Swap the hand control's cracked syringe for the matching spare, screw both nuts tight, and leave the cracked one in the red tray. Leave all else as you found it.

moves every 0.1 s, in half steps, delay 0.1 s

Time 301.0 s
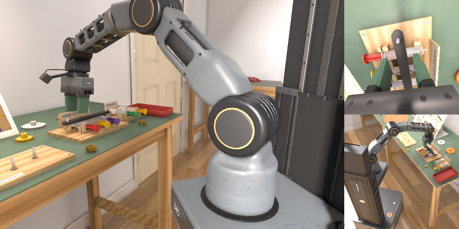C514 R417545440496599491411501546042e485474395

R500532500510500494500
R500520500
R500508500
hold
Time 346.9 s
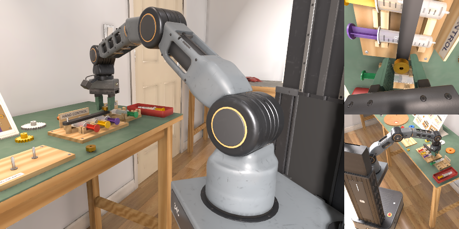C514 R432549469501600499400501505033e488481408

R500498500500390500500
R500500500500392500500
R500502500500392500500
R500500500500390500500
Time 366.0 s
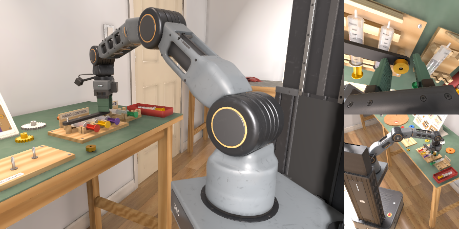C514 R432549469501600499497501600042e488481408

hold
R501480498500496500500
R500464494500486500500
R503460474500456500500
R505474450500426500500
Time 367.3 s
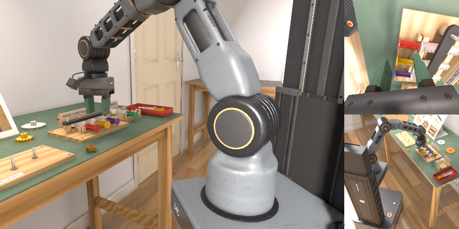C514 R437544428500600500400500495042e501458382

R510508397498392499500
R511512402500394500500
R507526423500400500500
R506540446498408499500
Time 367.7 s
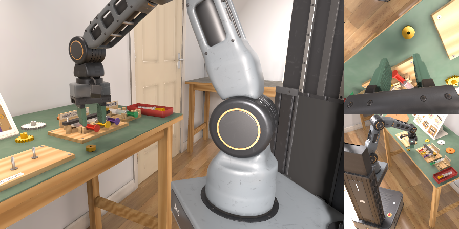C514 R439546409500600500427500432042e505455375

R503542472499430498500
R501532490500456500500
R498516499500480500500
R500506500
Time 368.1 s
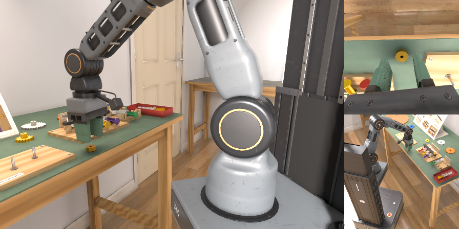C514 R440554401501600500473500404042e504456373

hold
R500500500
R500502500
R500516500
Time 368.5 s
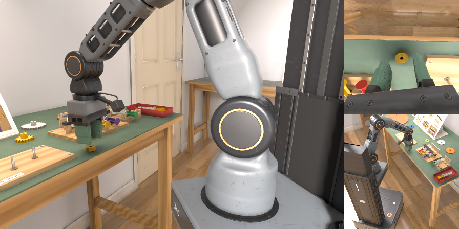C514 R440554401501600500474500404042e503456373

R500528500
R500534500
R500528500
R500516500
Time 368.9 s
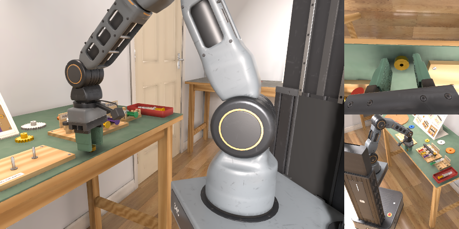C514 R440560401501600500474500404042e501457375

hold
hold
R500500500500498500475
hold
hold
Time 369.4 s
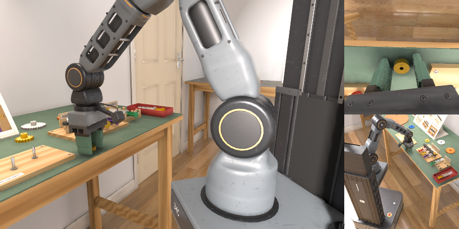C514 R440561401501600500474500403042e500457375

hold
hold
hold
hold
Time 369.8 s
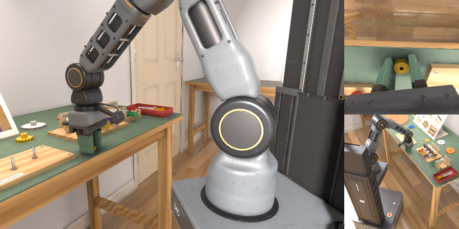C514 R440561401501600500474500403026e500457375

hold
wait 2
R500484500500490500500
R500464500500474500500
R498446501499444502500
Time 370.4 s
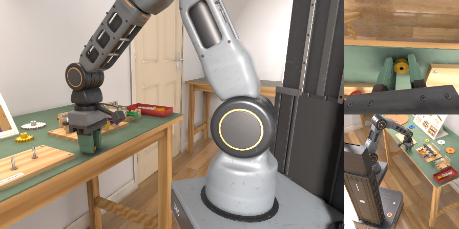C514 R440560401501600500477500403025e500457375

R494438507500416500500
R480444522500400500500
R465456539500392500500
R452470552500390500500
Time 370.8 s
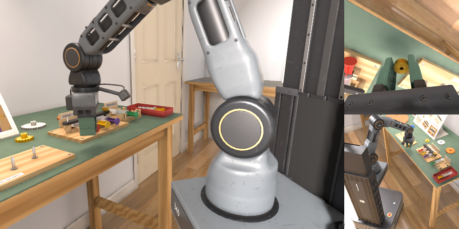C514 R437547404500600499541499409025e503456374

R446480558500390500500
R443484562500390500500
R443484562502388501500
R443484560501390502500
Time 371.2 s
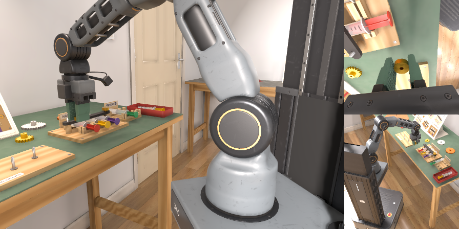C514 R426543417501600499595498468025e493462381

R445484560501392502500
R451494555499392502500
R460508543500400500500
R477520525502422501500
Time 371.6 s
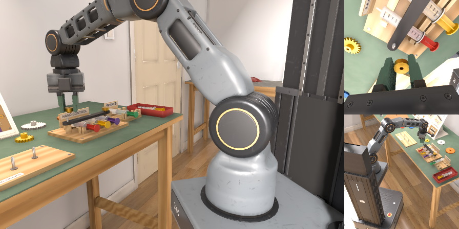C514 R415541429501600499589500545025e484471389

R492522508501448502500
R498512501499474502500
R500504500500492500500
R500502500
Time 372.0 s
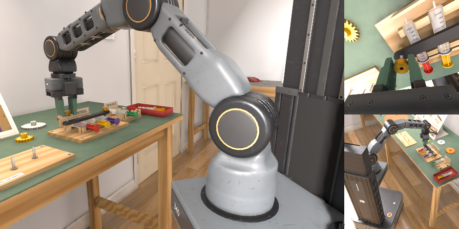C514 R412544431500600499570500571025e483473390

hold
hold
R501504498
R501508498
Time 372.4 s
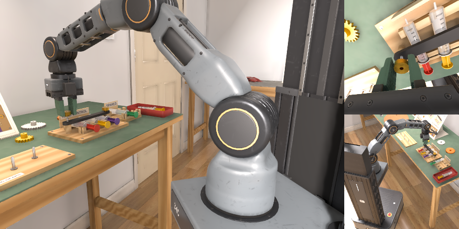C514 R412545431501600500570500571025e483473390

R501510498
R500512500
R500512500
R500510500
